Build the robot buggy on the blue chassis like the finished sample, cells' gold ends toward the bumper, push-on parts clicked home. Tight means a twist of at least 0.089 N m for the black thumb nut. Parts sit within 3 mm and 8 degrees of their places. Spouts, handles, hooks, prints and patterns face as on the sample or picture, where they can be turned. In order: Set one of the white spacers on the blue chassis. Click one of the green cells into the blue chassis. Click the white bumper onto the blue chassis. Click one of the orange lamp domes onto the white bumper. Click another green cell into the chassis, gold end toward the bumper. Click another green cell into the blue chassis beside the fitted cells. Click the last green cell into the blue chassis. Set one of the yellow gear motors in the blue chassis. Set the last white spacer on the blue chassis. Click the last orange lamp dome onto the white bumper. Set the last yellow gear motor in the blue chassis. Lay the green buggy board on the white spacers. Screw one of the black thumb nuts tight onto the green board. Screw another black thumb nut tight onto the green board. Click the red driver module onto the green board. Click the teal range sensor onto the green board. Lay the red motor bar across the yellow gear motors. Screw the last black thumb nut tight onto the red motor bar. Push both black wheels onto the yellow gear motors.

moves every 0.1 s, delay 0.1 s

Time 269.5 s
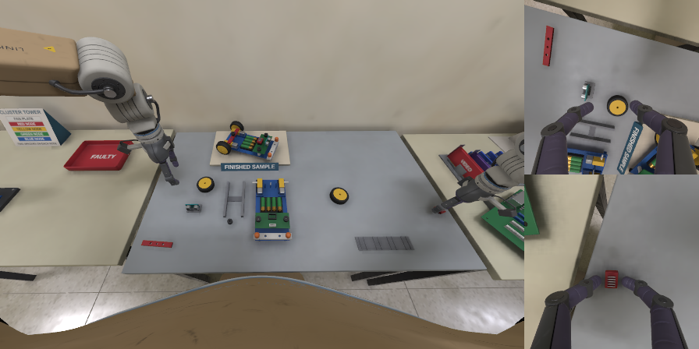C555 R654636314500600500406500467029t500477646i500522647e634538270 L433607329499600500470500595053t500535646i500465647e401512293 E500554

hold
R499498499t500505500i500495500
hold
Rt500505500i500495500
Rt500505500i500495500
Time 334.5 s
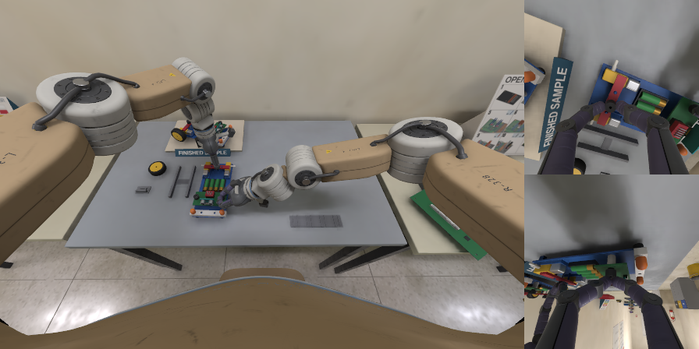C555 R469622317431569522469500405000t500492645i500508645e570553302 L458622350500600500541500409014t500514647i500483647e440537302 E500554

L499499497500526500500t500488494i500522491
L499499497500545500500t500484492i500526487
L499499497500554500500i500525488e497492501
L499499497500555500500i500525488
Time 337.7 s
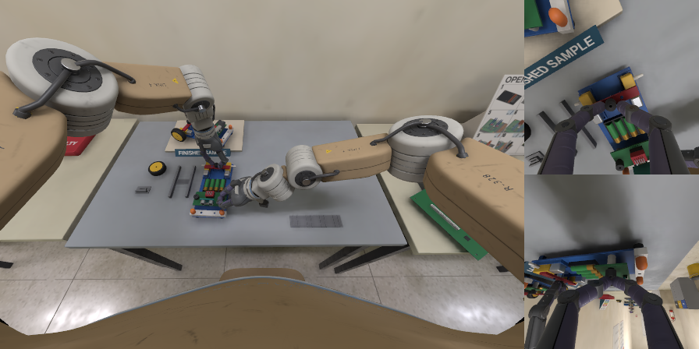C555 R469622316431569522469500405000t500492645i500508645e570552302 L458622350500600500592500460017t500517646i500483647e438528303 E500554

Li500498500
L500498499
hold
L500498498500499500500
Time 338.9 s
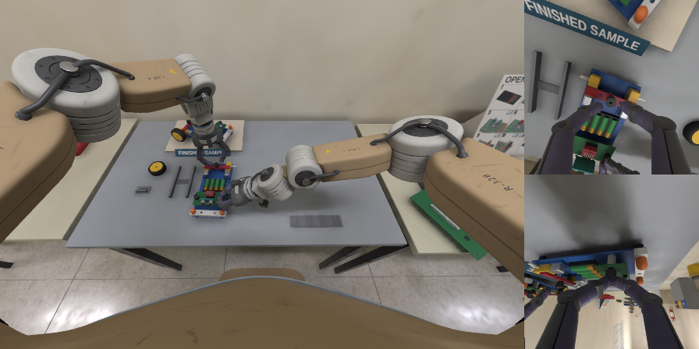C555 R469622317431569522469500405000t500492645i500508645e570552302 L458619351500600500582500558025t500521646i500479647e439532303 E500554

L499499497500443500500e504504501
L499498497500443500500e501499500
L499498498500443500500e504500500
L499499498501442500500e503501501
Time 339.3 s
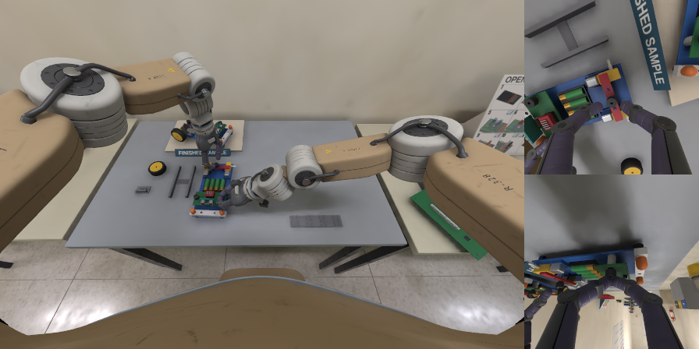C555 R469622317431569522469500405000t500492645i500508645e570552302 L458619351500600500519500598025t500521646i500479647e439532303 E500554

L499499497500442500500e502501500
L499499497500443500500
L499498497500442500500e502503500
L499498497500443500500e502499500
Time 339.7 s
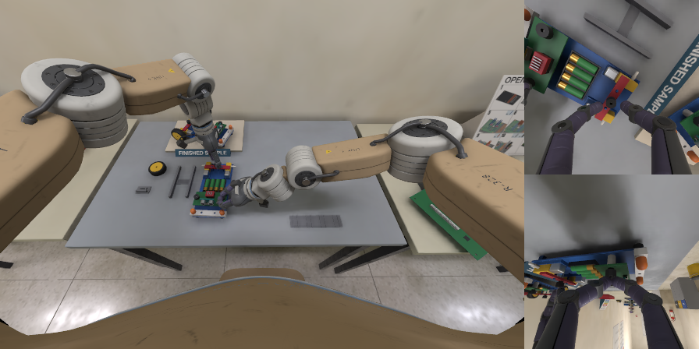C555 R469622317431569522469500405000t500492645i500508645e569552302 L458619351500600500428500570025t500521646i500479647e439533303 E500554

L499499497500443500500e503500500
L500498497501442500500e501502500
L500498497501442500500e501501500
L500499497500443499500e502500500
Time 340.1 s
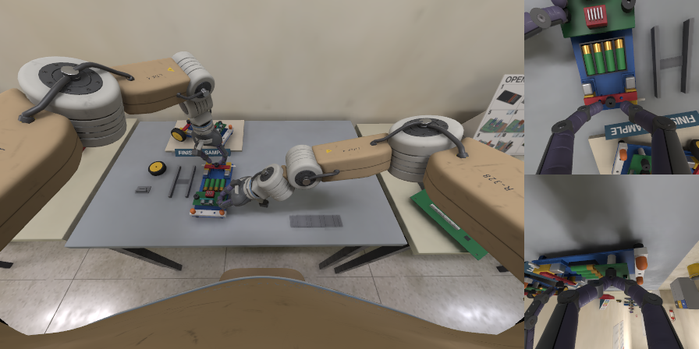C555 R469622317431569522469500405000t500492645i500508645e569552302 L457619350499600500400499501025t500521646i500479647e438532303 E500554

L500499497500443499500e502502500
L500499497500443500500e504502499
L500499497500442500500e503500499
L501498498501443500500
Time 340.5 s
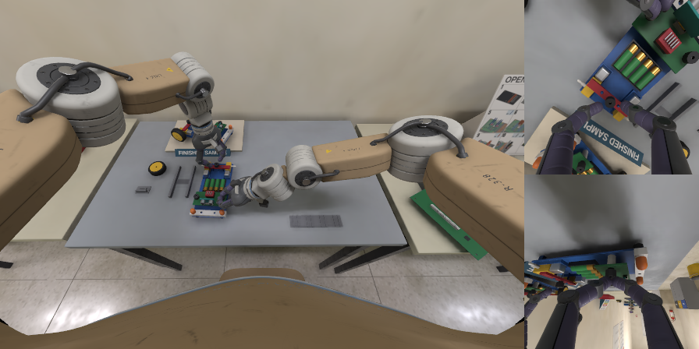C555 R469622317431569522469500405000t500492645i500508645e570552302 L458619350500600500435500424025t500521646i500479647e438532303 E500554

L500498498501442500500e502501499
L500499497500442499500
L500498498500442499500
L500499498500447500500
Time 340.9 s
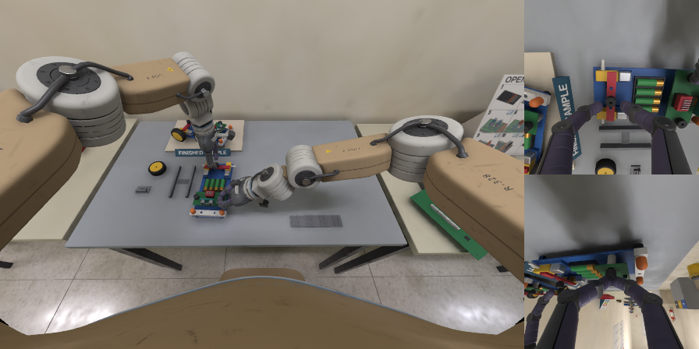C555 R469622317431569522469500405000t500492645i500508645e569552302 L458619350500600500517500401025t500521646i500479647e438533303 E500554

L500499497500467501500
hold
L500499497501499500500
hold
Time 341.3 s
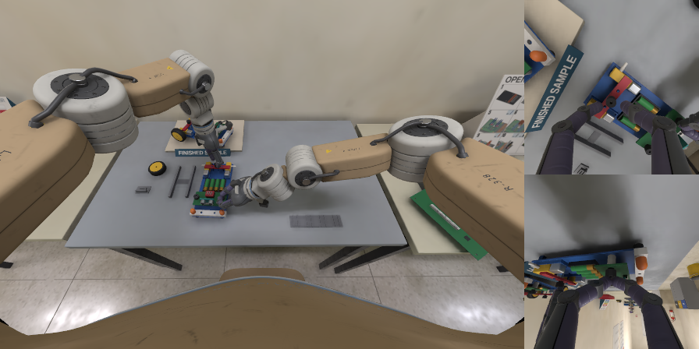C555 R469622317431569522469500405000t500492645i500508645e569552302 L458619350500600500563500422025t500521646i500479647e441535302 E500554

L499499497500500500500
hold
L500498497
hold
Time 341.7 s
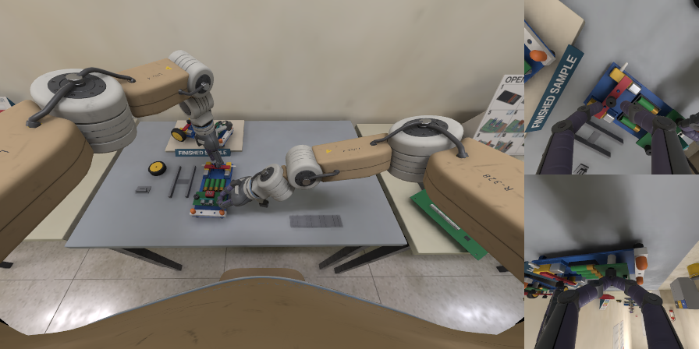C555 R469622317431569522469500405000t500492645i500508645e570552302 L458619350500600500563500422025t500521646i500479647e440535303 E500554

hold
L500502497500503500500
L500505497500506500500
L500506497500506500500
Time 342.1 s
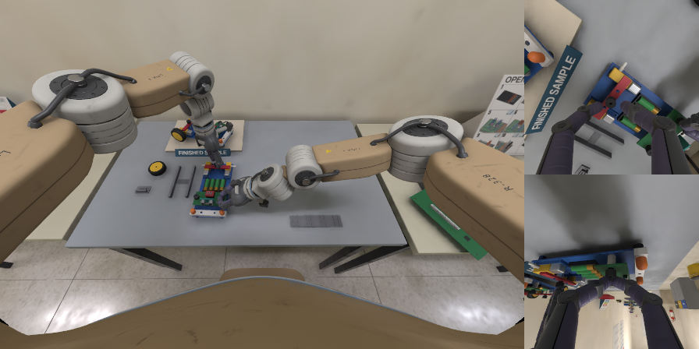C555 R469622317431569522469500405000t500492645i500508645e570552302 L458620350500600500560500420025t500521646i500479647e440536302 E500554

L501505497500506499500t500495500i500506500
L500502497500505500500
L499500497500503500500t500495500i500506500
L500499497500503500500t500495500i500501499
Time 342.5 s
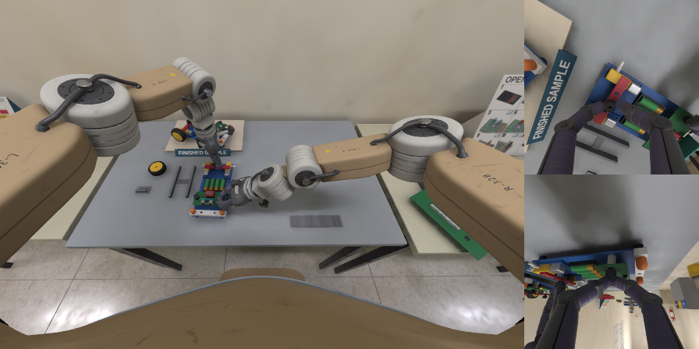C555 R469622317431569522469500405000t500492645i500508645e570552302 L458622350500600500553500415016t500516646i500483647e441537302 E500554

L500499497500503500500t500495500i500500499
L500499497501503500500t500495500
L499500497501507500500t500498499i500507498
L499500498500526500500t500493496i500516494e500496500
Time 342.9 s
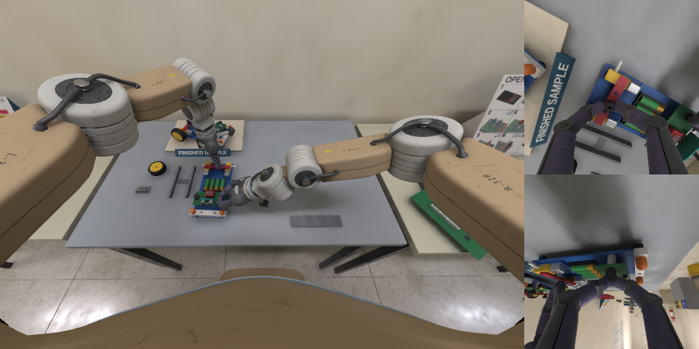C555 R469622317431569522469500405000t500492645i500508645e569552302 L458622350500600500549500413014t500513646i500482647e440537302 E500554

L499499498500546500500t500487493i500524490
L499498497500555500500t500485492i500524489
L499498497500557500500t500485493
L499499498500557500500
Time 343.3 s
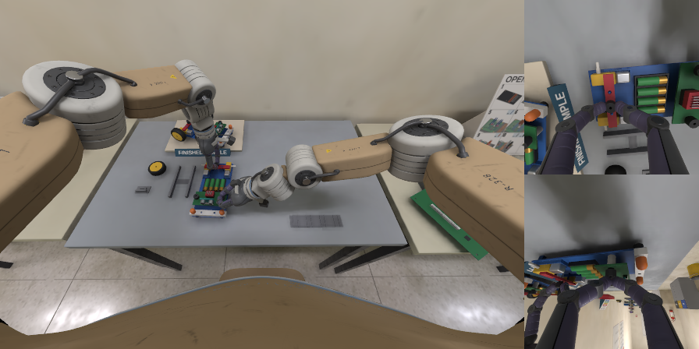C555 R469622316431569522469500405000t500492645i500508645e570552302 L458622350500600500473500404010t500512645i500485646e438533303 E500554

L499498498500557500500i500523490
L500498498500557501500
L500499498500556501500e505501498
L500498498500557500500
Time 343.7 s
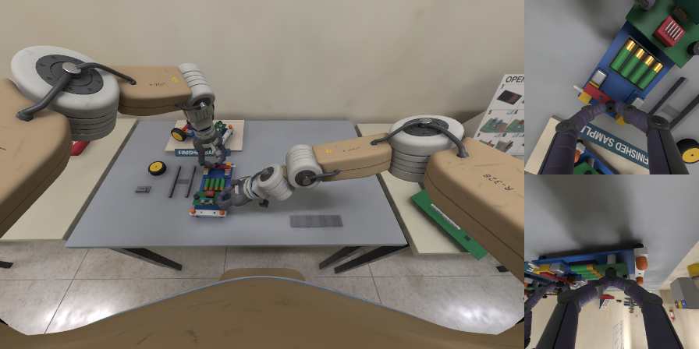C555 R469622317431569522469500405000t500492644i500508645e570552302 L458622350500600500409500459010t500512645i500485646e438530303 E500554

L499498498500557500500e503504501
L500499498500557501500
L500499498500557501500e505504500
L500498498500557500500
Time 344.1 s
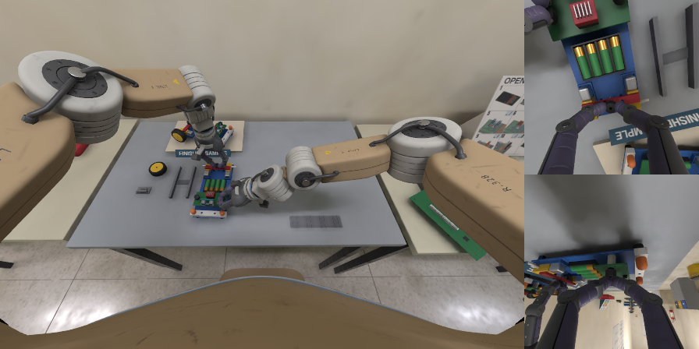C555 R469623317431569522469500405000t500492645i500508645e569552302 L458623350500600500405500532010t500512645i500486646e438531303 E500554

L500498498500558500500e503503501
L501499498500557501500
L501499498500556501500e506503499
L501498497500557500500e503505501
